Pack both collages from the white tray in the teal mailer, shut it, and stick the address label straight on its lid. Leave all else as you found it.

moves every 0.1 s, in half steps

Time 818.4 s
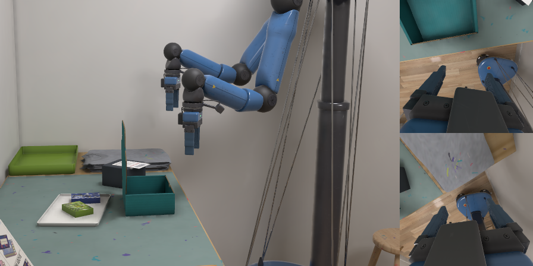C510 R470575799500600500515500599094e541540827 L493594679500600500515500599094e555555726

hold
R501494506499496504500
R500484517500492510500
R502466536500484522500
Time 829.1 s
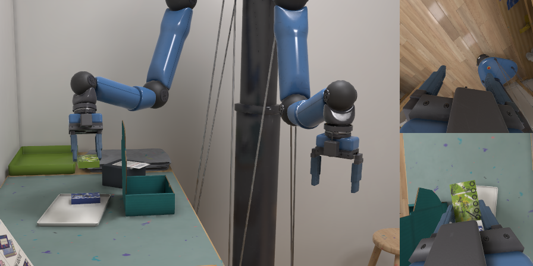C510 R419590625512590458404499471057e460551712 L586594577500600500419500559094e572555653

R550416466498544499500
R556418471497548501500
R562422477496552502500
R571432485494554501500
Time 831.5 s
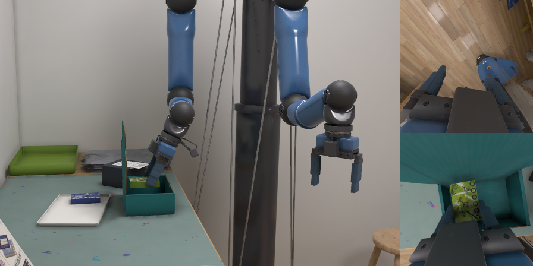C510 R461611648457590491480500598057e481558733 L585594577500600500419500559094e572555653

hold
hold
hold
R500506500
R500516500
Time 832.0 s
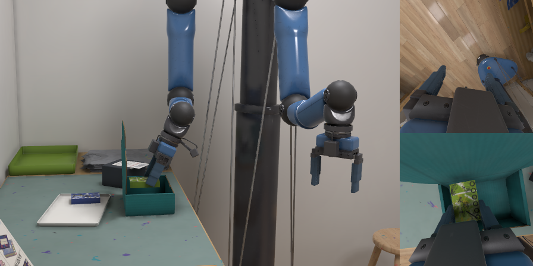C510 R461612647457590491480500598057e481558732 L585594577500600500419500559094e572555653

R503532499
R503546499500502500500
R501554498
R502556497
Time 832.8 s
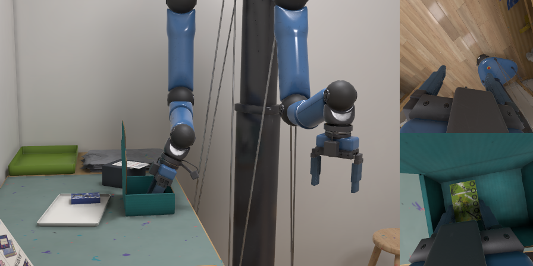C510 R461629647457590492480499598057e482557729 L585594577500600500419500559094e572555653

R500504500
hold
hold
hold
hold
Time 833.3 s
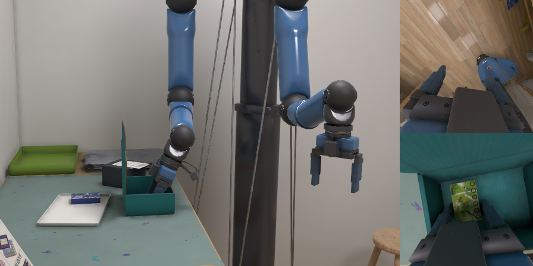C510 R461629647457590491481500598071e482557729 L585594577500600500419500559094e572555653

R502484501
R501466503
R499440502
R501420506503496499500
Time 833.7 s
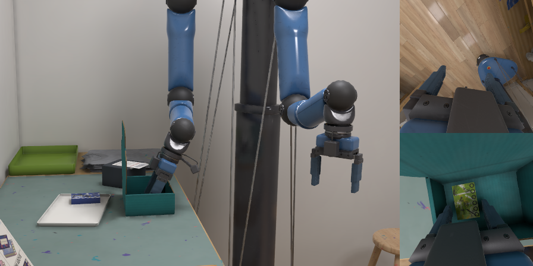C510 R461622647457590491480500598071e481557731 L585594577500600500419500559094e572555653

R505424532505480496500
R506440565507462493500
R508466588510448490500
R509486601512440486500
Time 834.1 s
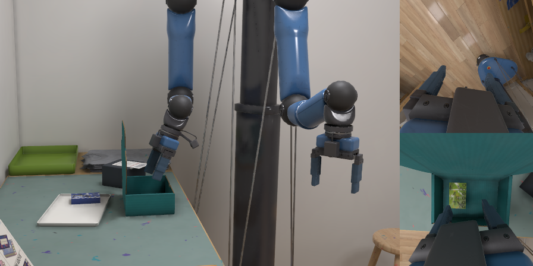C510 R463609659465593486456497590071e481558747 L586594577500600500419500559094e572555653

R505494603515436486500
R500494599515436489500
R491494594514436490500
R482494587516436491500
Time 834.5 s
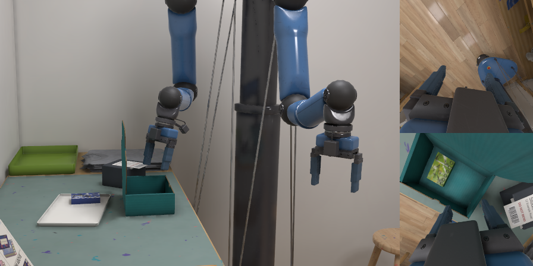C510 R463607679480596482422496563071e485553770 L585594577500600500419500559094e572555653

R468492582517438492500
R457490577519438494500
R442488567519438496500
R427488557521438498500
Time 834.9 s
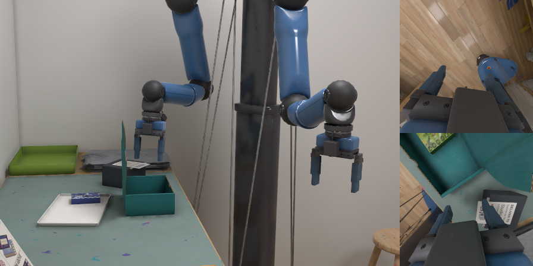C510 R454605698495599490401496513071e501550771 L586594577500600500419500559094e572555653

R412490546520438499500
R400490533519438501500
R400494514516436501500
R407498494513434499500
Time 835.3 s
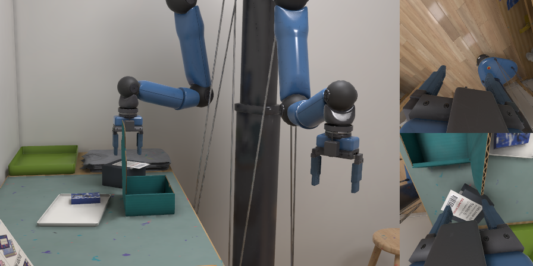C510 R434603705498600500406498466071e498555754 L586594577500600500419500559094e572555653

R419504476508434496500
R431510460503436492500
R443516446501436488500
R453520434497436486500
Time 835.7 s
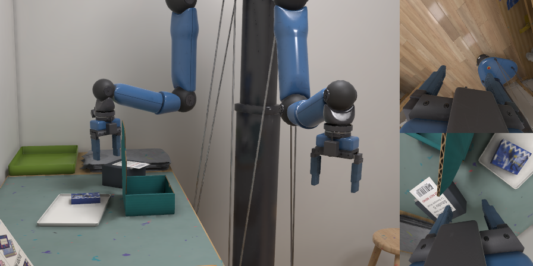C510 R418605697503600504434505425071e481558741 L585594577500600500419500559094e572555653

R463522423494436484500
R469524418494438481500
R474528411492438480500
R479530408490438479500
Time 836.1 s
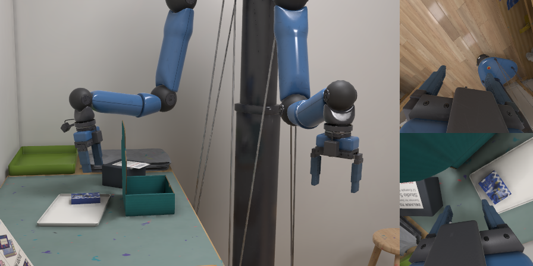C510 R411611679516599504478507403071e464555727 L585594577500600500419500559094e572555653

R480528409490442479500
R482526417492446480500
R487520438493458485500
R493512461496474492500
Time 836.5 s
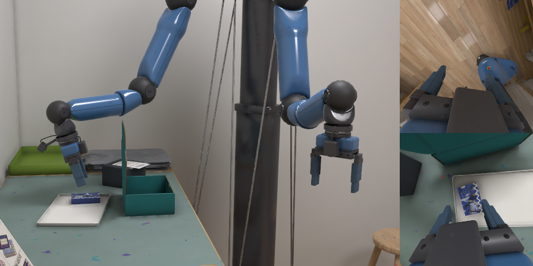C510 R407617661529595507519502402071e448546711 L585594577500600500419500559094e572555653

R497504483498488496500
hold
hold
R500500500
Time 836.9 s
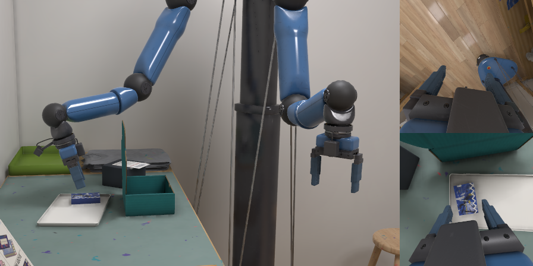C510 R406617659530595508524500403071e446544708 L586594577500600500419500559094e572555653

hold
hold
R500506500
R500514500
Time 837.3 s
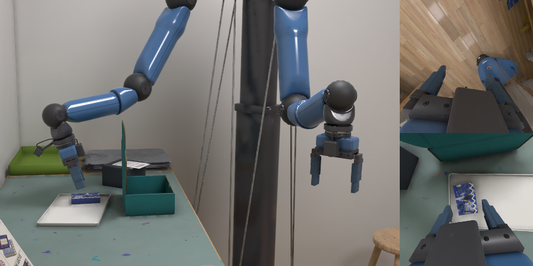C510 R406618659530595508524501403071e446544708 L585594577500600500419500559094e572555653

R500526500
R500536500
R500538500
R498536499
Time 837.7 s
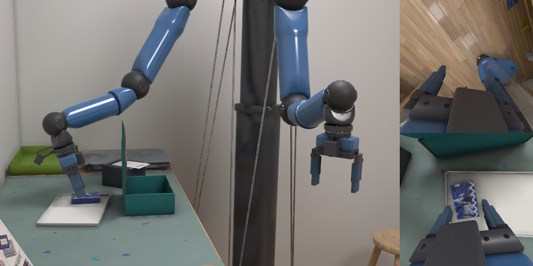C510 R406625659530595508524501403071e444542706 L586594577500600500419500559094e572555653

R498526499
R500516500
R500506500
hold
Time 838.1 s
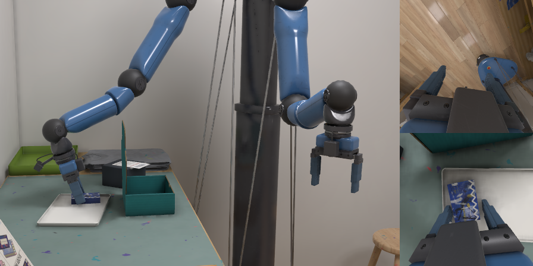C510 R406630659530595508524501403071e442540704 L585594577500600500419500559094e572555653

hold
R502500501500500500482
hold
R500500500
hold
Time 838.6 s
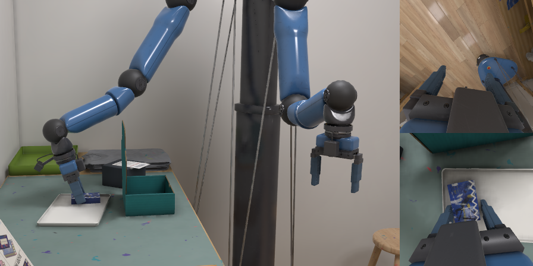C510 R406630659530595508524501403066e442541704 L585594577500600500419500559094e572555653

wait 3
R500498500500500500494
hold
hold
R500486500
R501466503
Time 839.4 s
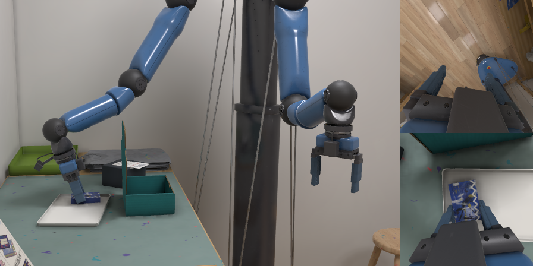C510 R406628659530595508524500403057e442541704 L585594577500600500419500559094e572555653

R499440512499504504500
R498422528502512508500
R498426557504524515500
R497440583505534521500
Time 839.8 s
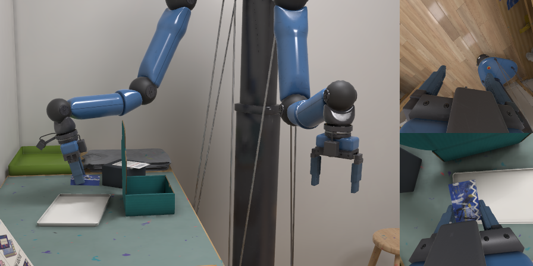C510 R405614665524597506514503401057e451549714 L585594577500600500419500559094e572555653

R496454597506540526500
R495460603507544529500
R497460607508546530500
R501460608508546530500
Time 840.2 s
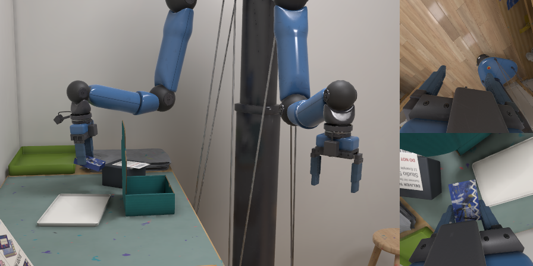C510 R405605684507600505485506401057e467556730 L585594577500600500419500559094e572555653

R512464606507550529500
R529466602506556526500
R554470588504558522500
R576478569502560518500
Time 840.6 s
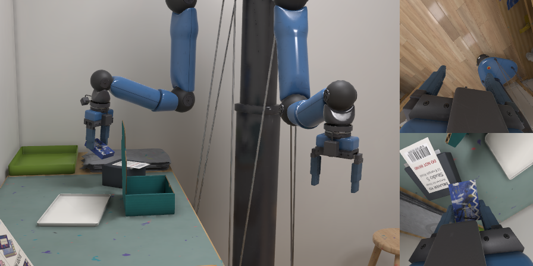C510 R412596708488599511442502418057e485558743 L585594577500600500419500559094e572555653

R595490541499554509500
R609500514494548501500
R612508492492544497500
R610516478490542493500
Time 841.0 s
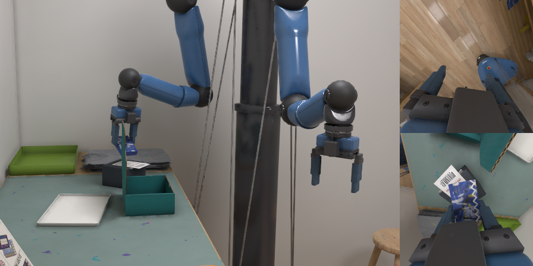C510 R435595713488598513416497446057e500554757 L586594577500600500419500559094e572555653

R603520464486548493500
R595520454481556496500
R577520448481562499500
R557522445483564500500
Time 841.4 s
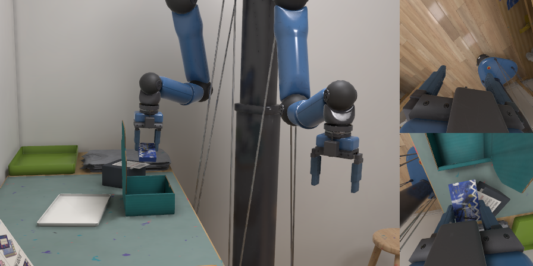C510 R455599704493600504401494485057e497551770 L586594577500600500419500559094e572555653

R540522442482566502500
R525520439482566505500
R512520440484566506500
R504518442483566508500
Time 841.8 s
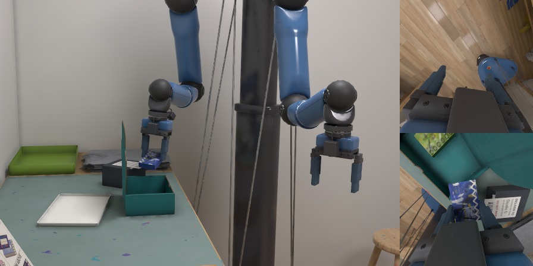C510 R461604691489599496407491535057e489553770 L585594577500600500419500559094e572555653

R498516443483566508500
R494516445484566509500
R494518445484566509500
R496516446484564509500
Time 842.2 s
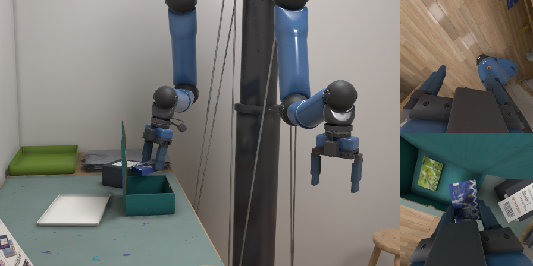C510 R460608679479598492436493577057e484555762 L586594577500600500419500559094e572555653

R495514448485562507500
R494514452485560507500
R495512465489546505500
R498506479493528503500
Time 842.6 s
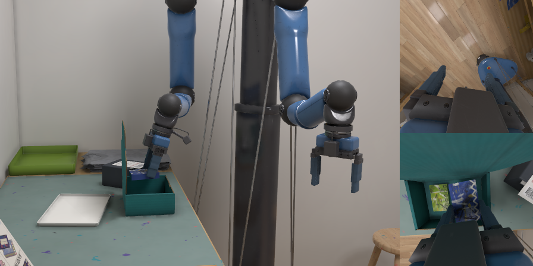C510 R458611668471595494474499597057e482557752 L585594577500600500419500559094e572555653

R500502490496514502500
hold
hold
hold
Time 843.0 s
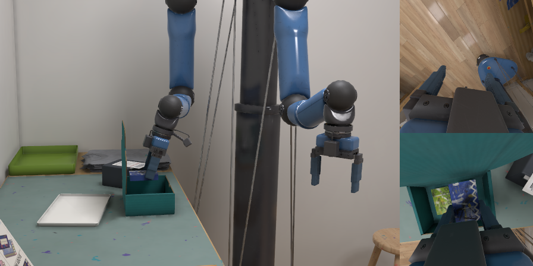C510 R458612667470595494480500598057e481557751 L586594577500600500419500559094e572555653

hold
R500506500
R500516500
R499532502
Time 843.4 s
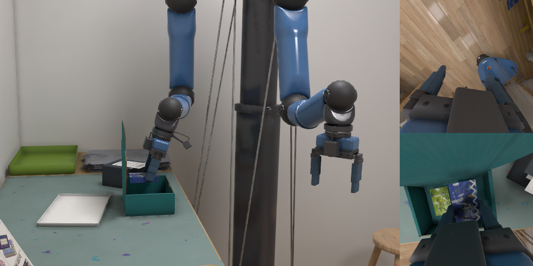C510 R458614667470595494480500598057e482557751 L586594577500600500419500559094e572555653

R499546502
R499556502
R500556500
R500544500
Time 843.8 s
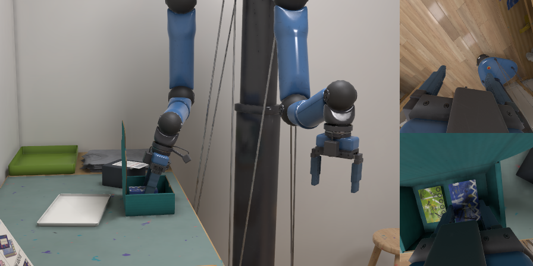C510 R458626667469595494480500598057e481557750 L585594577500600500419500559094e572555653

R500528500
R500516500
R500508500500502500514
hold
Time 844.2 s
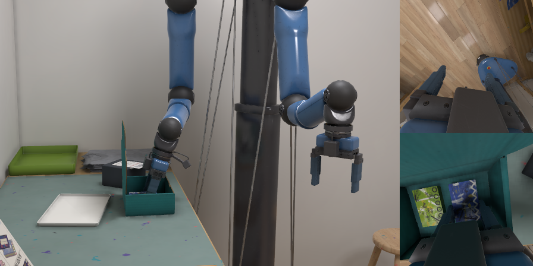C510 R458630667469595494481500598057e481557749 L586594577500600500419500559094e572555653

hold
R500500500
hold
hold
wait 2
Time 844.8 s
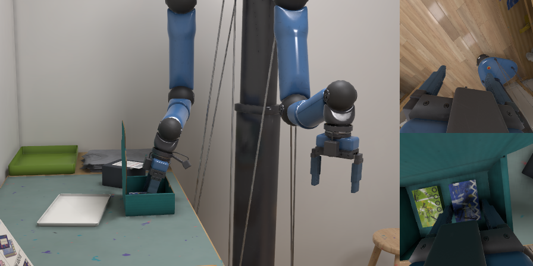C510 R458630667469595494481500598071e481558749 L586594577500600500419500559094e572555653

R502490501
R502476501
R500454500
R500434500
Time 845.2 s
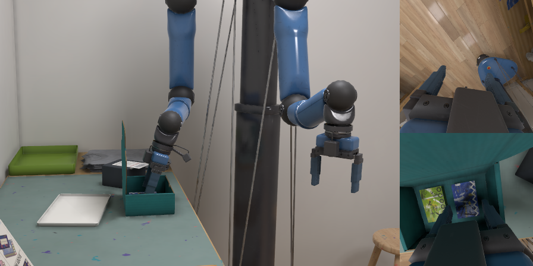C510 R458622667470595494481500598071e481557750 L585594577500600500419500559094e572555653

R500422500
R500416500
R500420500
R498428499
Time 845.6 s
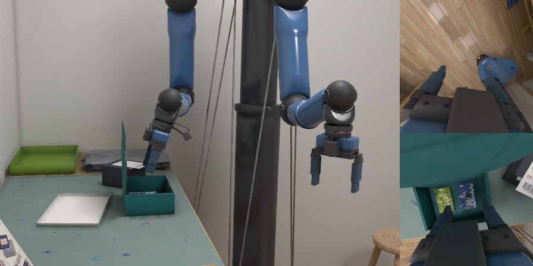C510 R458604667470595494481500598071e482557750 L586594577500600500419500559094e572555653

R498448499
R500470500
R500486500
hold
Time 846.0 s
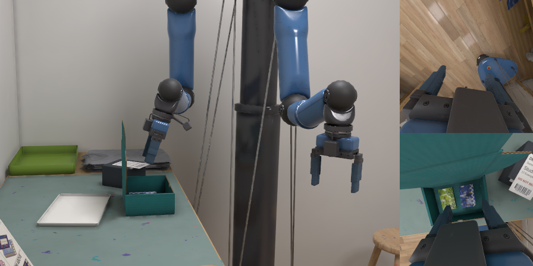C510 R458598667470595494481500598071e481557749 L586594577500600500419500559094e572555653

hold
hold
B499501498
B497505491
B495511482
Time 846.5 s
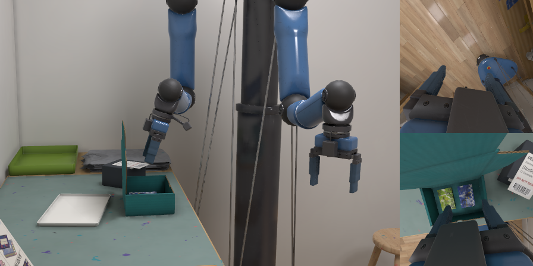C510 R458599669470595495483500599071e483557750 L584594576500600500420500560094e572555653

B493518472
B490524464
B488529455
B487532448
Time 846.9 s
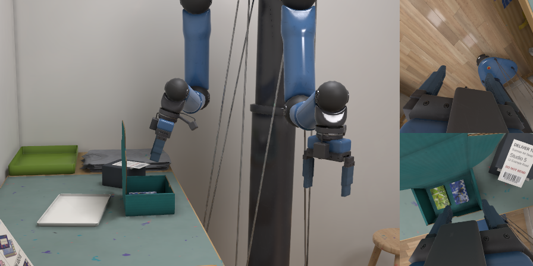C510 R464598675469595499495500600071e496557752 L577594568500600500428500569094e575555647

B486536443
B485539438
B484541434
B484543432
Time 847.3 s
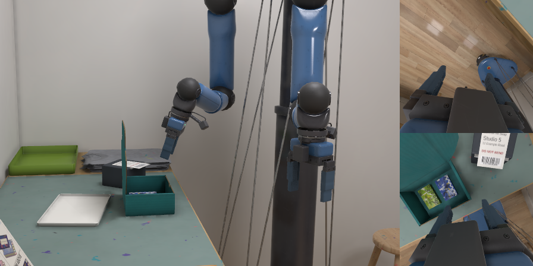C510 R473599685469595505515500599071e519557754 L564594558500600500443500582094e577555636

B484544431
B484544431
B484542433
B484540437
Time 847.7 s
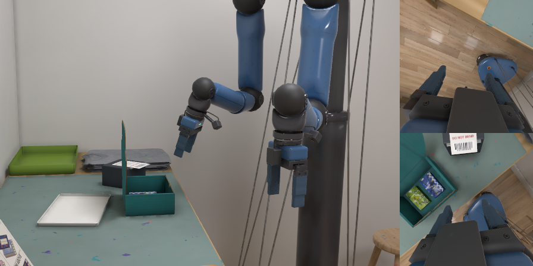C510 R486598692471595511535500594071e546557751 L548594549500600500461500592094e576555623

B485537441
B487533446
B489529453
B490524461
